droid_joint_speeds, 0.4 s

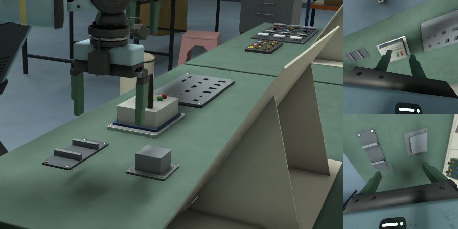R joints 131 40 -96 78 -84 91 -55, 610 -275 109, 1 0 -100, 100 5 1, 110. L joints 136 22 -84 95 -75 99 -134, 492 63 202, 0 -1 -100, 48 87 -1, 50. Torso joints 335. Base. Camera 1104 -1095 412, -39 87 -30, 90 43 5

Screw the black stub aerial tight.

done
